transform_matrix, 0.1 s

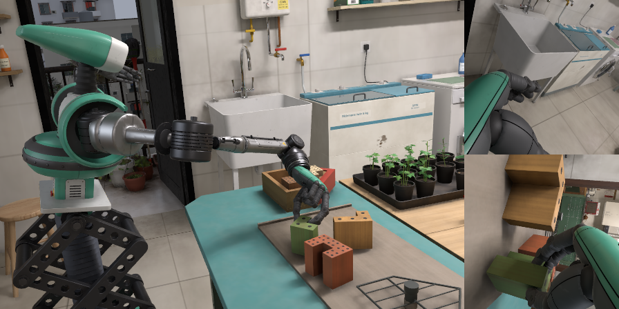R 479 -541 861, -65 -40 -64, 52 -85 0, 24, tips 15 27 124, 24 66 125, 6 66 126, -10 40 61, -21 40 55. L 323 485 1175, 76 -47 -45, -50 -87 7, 96, tips 15 12 123, 21 -106 124, 4 -106 125, -13 -107 122, -28 -104 102. Base. Camera -53 -1352 1324, 38 88 -28, 90 -42 -8
right matrix: 0.549 0.519 -0.655 0.479 0.336 -0.855 -0.396 -0.541 -0.765 -0.003 -0.644 0.861; gripper: 0.024; thumb: 0.015 0.027 0.124; index: 0.024 0.066 0.125; middle: 0.006 0.066 0.126; ring: -0.010 0.040 0.061; little: -0.021 0.040 0.055
left matrix: 0.420 -0.496 0.760 0.323 -0.169 -0.866 -0.471 0.485 0.892 0.070 -0.447 1.175; gripper: 0.096; thumb: 0.015 0.012 0.123; index: 0.021 -0.106 0.124; middle: 0.004 -0.106 0.125; ring: -0.013 -0.107 0.122; little: -0.028 -0.104 0.102
base: 0.000 0.000 0.000

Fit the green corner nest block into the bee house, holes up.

right matrix: 0.543 0.534 -0.648 0.479 0.345 -0.845 -0.407 -0.539 -0.765 -0.003 -0.644 0.890; gripper: 0.009; thumb: 0.017 0.044 0.119; index: 0.023 0.057 0.123; middle: 0.006 0.056 0.122; ring: -0.010 0.040 0.059; little: -0.021 0.040 0.054
